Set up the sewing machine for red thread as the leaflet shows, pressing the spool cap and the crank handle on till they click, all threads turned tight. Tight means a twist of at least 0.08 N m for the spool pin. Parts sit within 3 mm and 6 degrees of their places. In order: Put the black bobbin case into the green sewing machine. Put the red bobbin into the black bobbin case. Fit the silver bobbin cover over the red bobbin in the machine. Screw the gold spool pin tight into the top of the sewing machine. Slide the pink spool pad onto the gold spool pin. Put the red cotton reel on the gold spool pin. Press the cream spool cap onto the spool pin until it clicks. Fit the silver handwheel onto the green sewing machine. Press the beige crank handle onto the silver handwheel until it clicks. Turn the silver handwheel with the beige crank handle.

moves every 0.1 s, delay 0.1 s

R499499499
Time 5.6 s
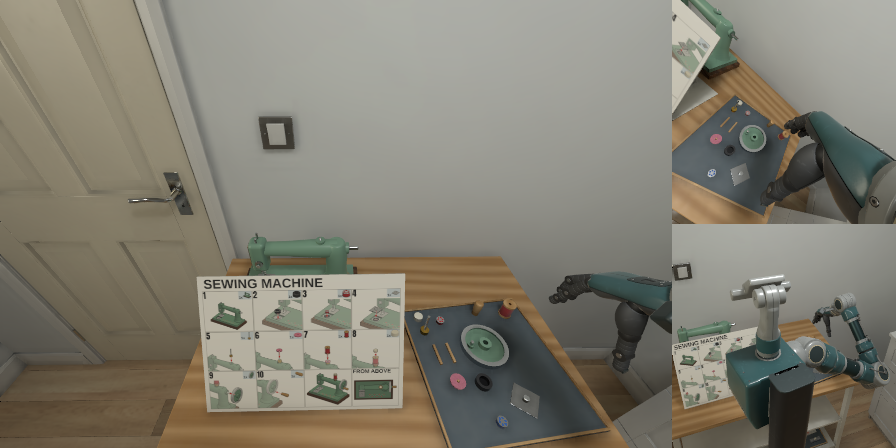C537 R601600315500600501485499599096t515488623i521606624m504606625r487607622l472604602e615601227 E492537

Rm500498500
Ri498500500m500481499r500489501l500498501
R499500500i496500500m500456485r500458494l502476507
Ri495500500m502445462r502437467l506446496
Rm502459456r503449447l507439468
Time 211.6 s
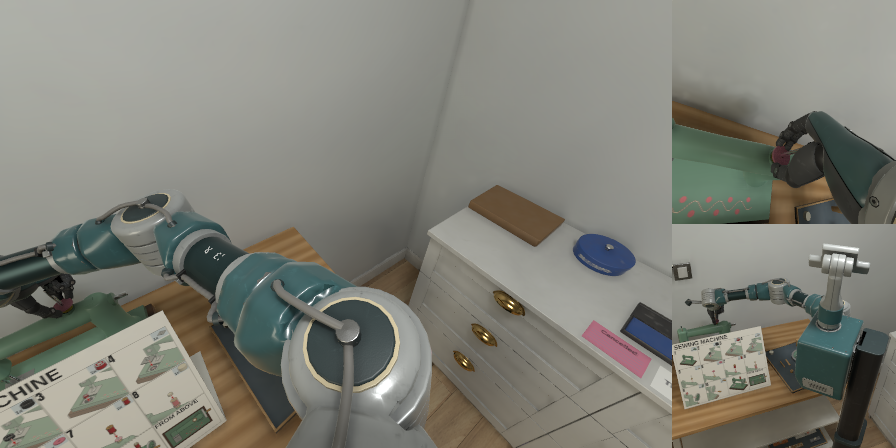C543 R355632331505600503469499595025t515526625i523565626m506567625r490543556l478542551e442570321 E420543

hold
hold
Rt500510497m500494498
Rt500505499i500498499m500497499
Rt500499500i500501500m499500500
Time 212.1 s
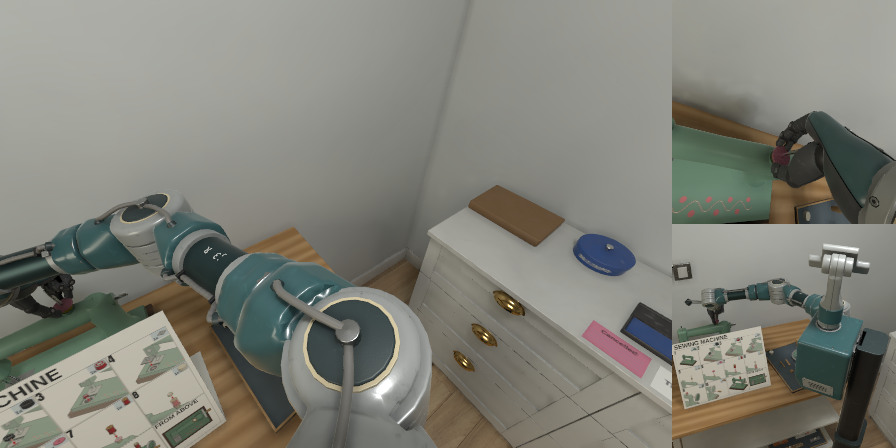C543 R355632331506600503469499595025t515526625i523564626m506567625r490543556l478542551e442570321 E420543

Rm500501500
Rt500498500i500502500m500502500
Rt500498500i500502500m501502500
Rt500497500i500504500m500503500
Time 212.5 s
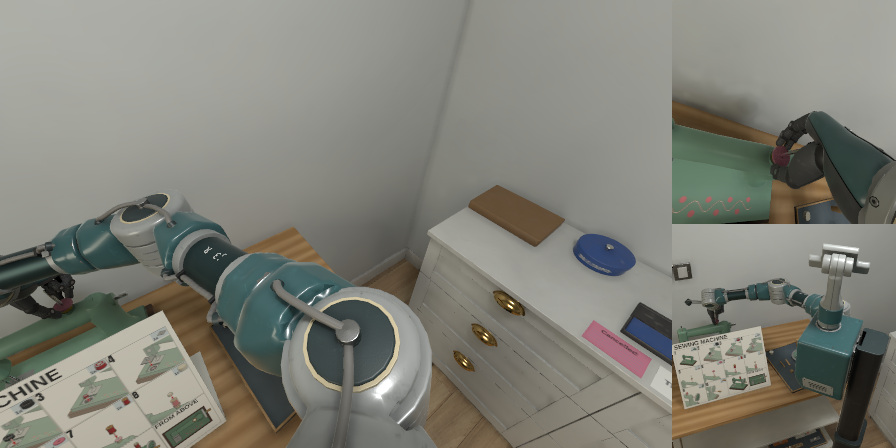C543 R355632331506600503469499595029t515524625i524566625m506569625r490543556l478542551e442570321 E420543

Rt500493500i500510500m500508500r500498503l500499501
Rr500498506l501497503
Rr500498506l501497504
Rm500501500r500500503l501499505
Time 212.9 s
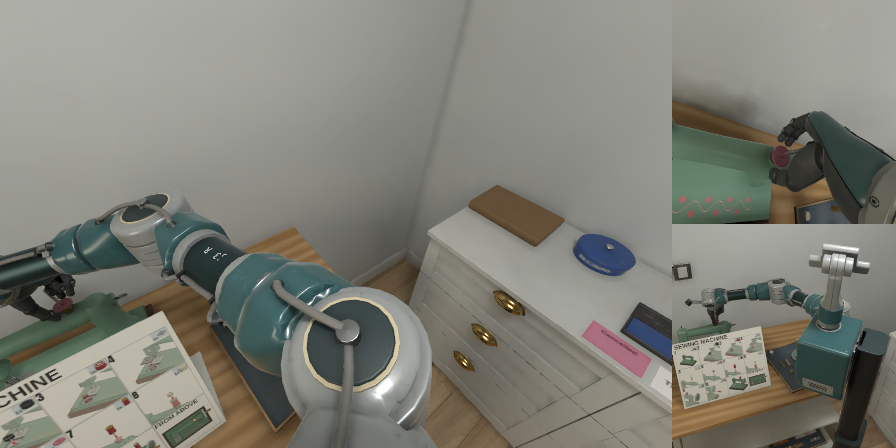C543 R355632331506600503469499595044t515517625i524576625m506577625r490541560l478540553e442570321 E420543

Rr500500502
Rr500500502l500501503
Rr500499503l500500502
Rr500500502
Rr500500502
Rl501500501
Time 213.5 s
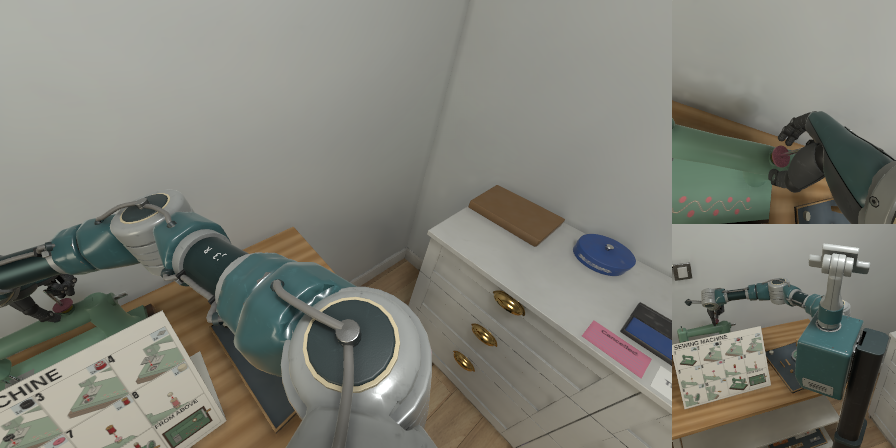C543 R355632331506600503469499595046t515516625i524577625m506577625r490540564l478539559e442570321 E420543

hold
R502493499
R502483499
R502469499
R501457498
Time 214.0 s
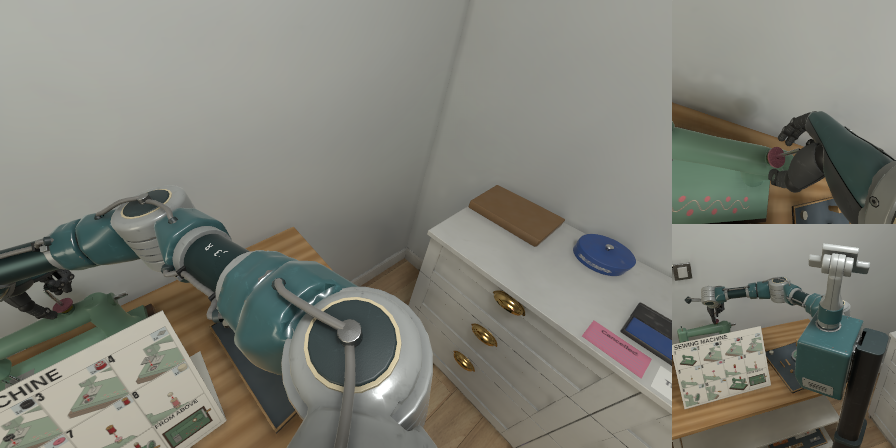C543 R355628331506600503469499595046t515516625i524577625m506577625r490540566l479539560e442569322 E420543

R509457502500503500500
R523466509500507500500
R537481516500510500500e523490525
R547495520500512500500
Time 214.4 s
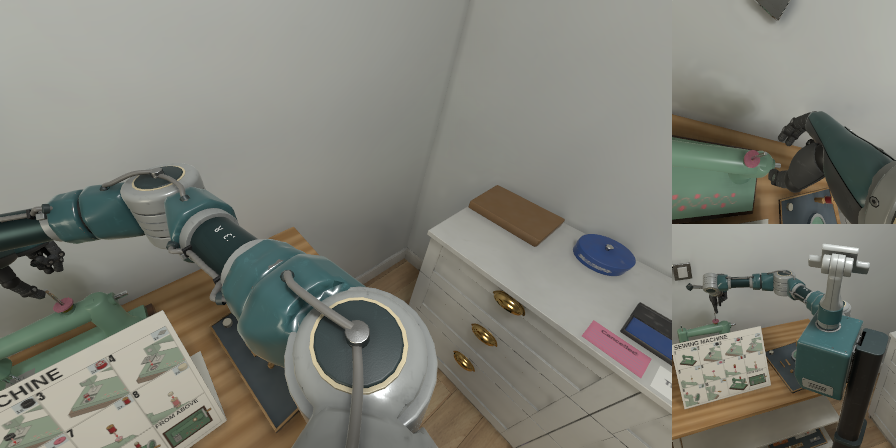C543 R361612334505600503475498597046t515516625i524577625m506577625r490540566l479539560e446562327 E420543

R551505522500513501500
R551509522500513501500
R551511522500513500500
R550513522500512500500e536504521
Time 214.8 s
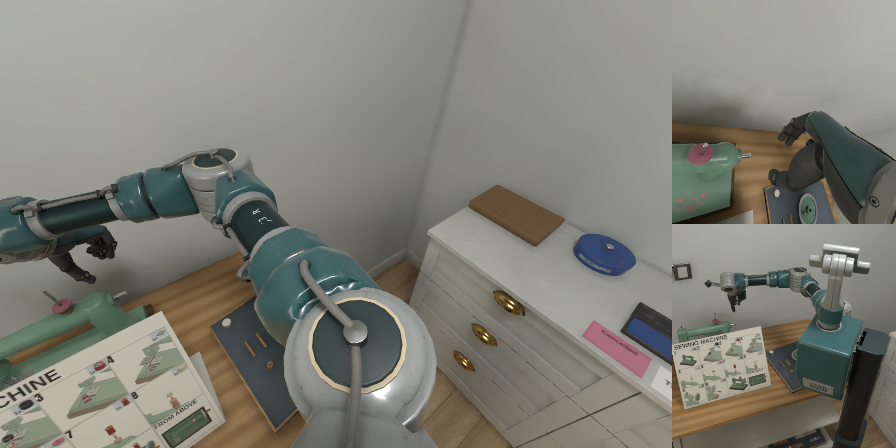C543 R382614343504600502493498600046t515516625i524577625m506577625r490540566l479539560e460562339 E420543

R550514521500511500500e537502519
R550515521500511500500e538502517
R550516521500510500500e539501515
R549516521500510500500
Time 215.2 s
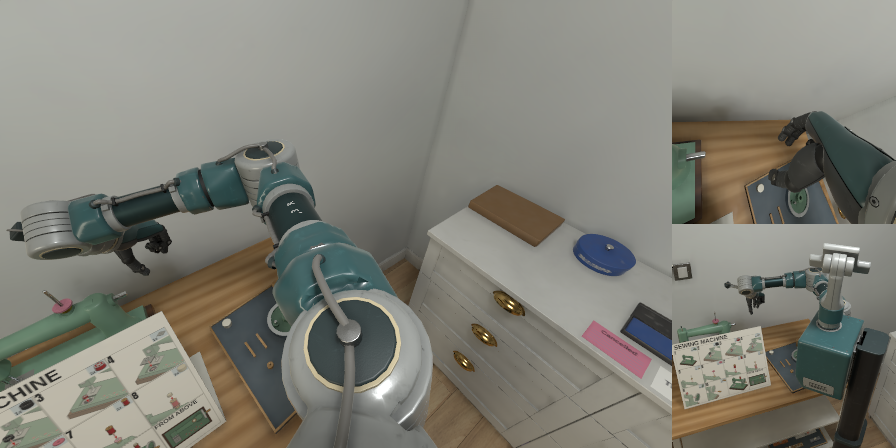C543 R402620353503600502510498599046t515516625i524577625m506577625r490540566l479539560e476563348 E420543

R548517521500510500500
R548518521500510501500
R548519521500510501500
R548519521500510500500
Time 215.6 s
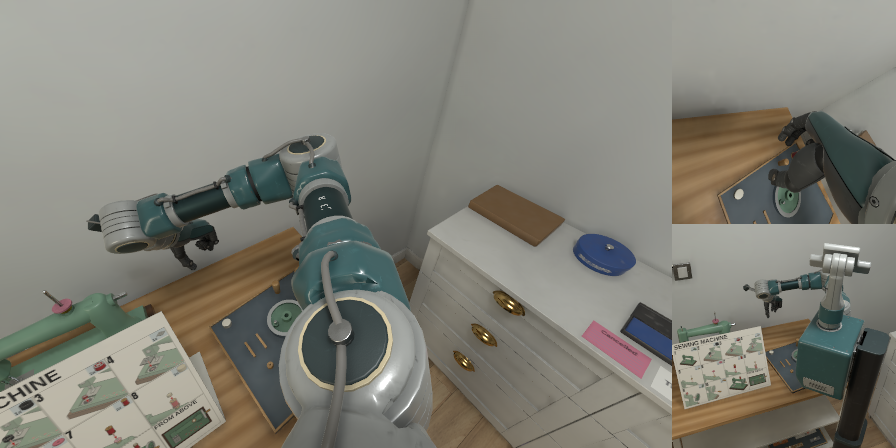C543 R420627361503600501523498597046t515516625i524577625m506577625r490540566l479539560e493563353 E420543

R547520520500511500500
R547521520500511501500
R546523520500510501500
R546523520500511500500
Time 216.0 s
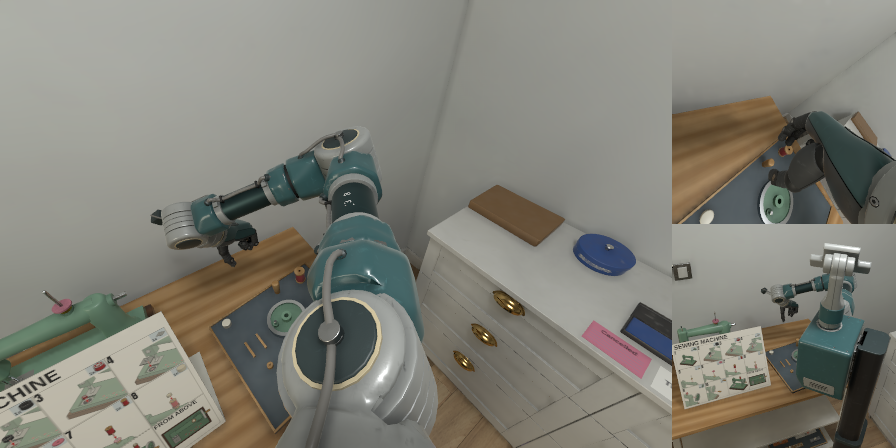C543 R440636371502600501537499593046t515516625i524577625m506577625r490540566l479539560e508561354 E420543

R546524520500511500500
R545526519500511501500
R543529518500511501500
R541531518501512501500
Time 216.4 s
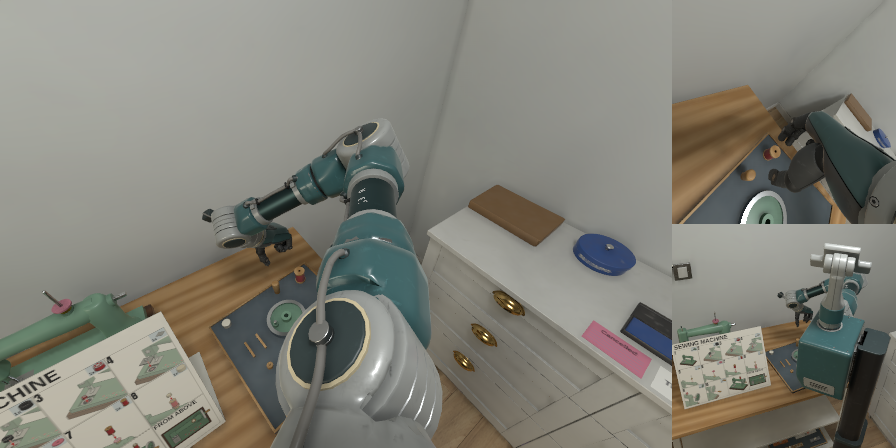C543 R459647380501600500552499586046t515516625i524577625m506577625r490540566l479539560e517558354 E420543

R531533513501509500500
R518533507500505500500
R506526502
R502516499
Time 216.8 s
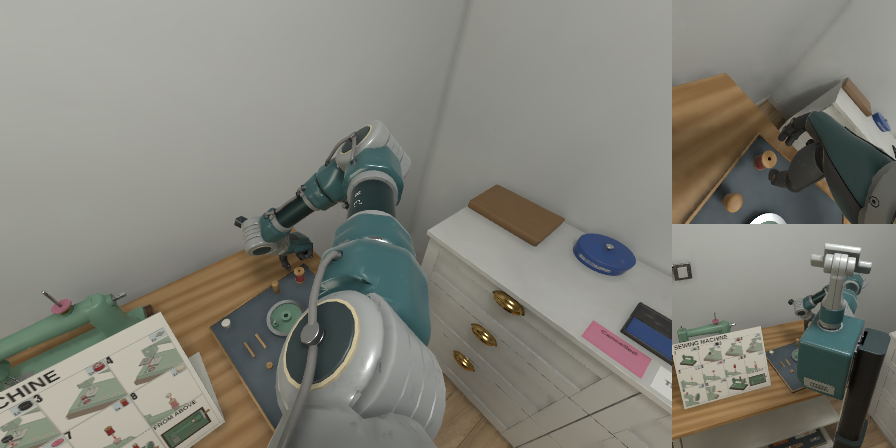C543 R471662386500600500562500578046t515516625i524577625m506577625r490540566l479539560e517559354 E420543

R501507498
hold
hold
hold
hold
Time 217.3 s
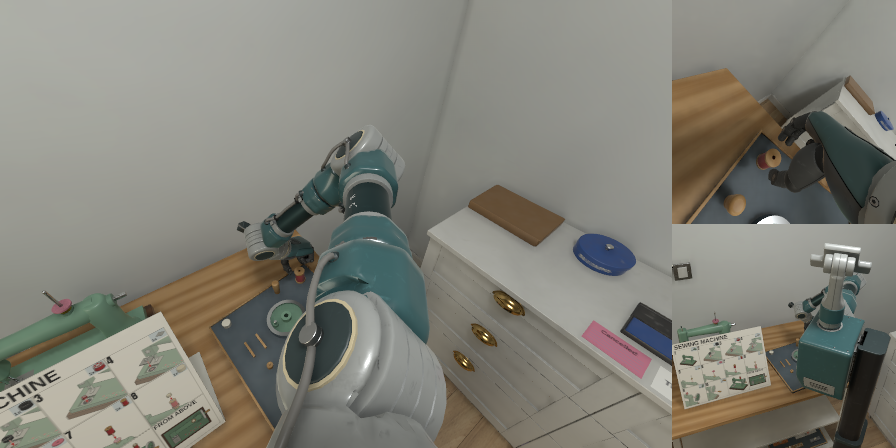C543 R472666386500600500563500578046t515516625i524577625m506577625r490540566l479539560e515561354 E420543

R501506499
R501513500500501500500
R502517500
R502518499
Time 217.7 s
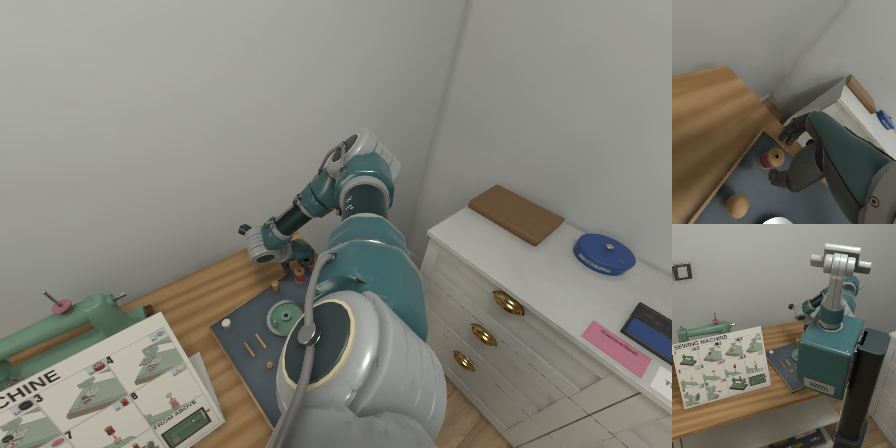C543 R472670386500600500563500578046t515516625i524577625m506577625r490540566l479539560e514563354 E420543

R501514499
R501507499
R501502499
hold
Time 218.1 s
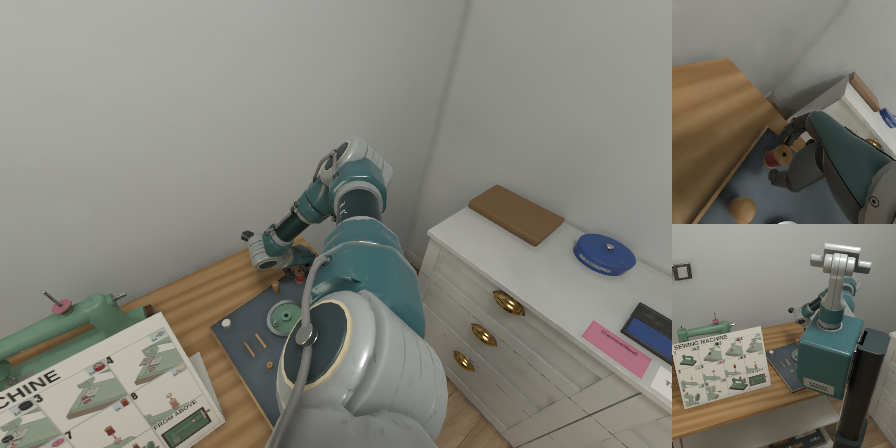C543 R472675386500600500563500578046t515516625i524577625m506577625r490540566l479539560e511566354 E420543

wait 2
Rt500506500i500495500m500495500
hold
Rt500506500i500495500m500495500
Rt500505500i500495500m500495500
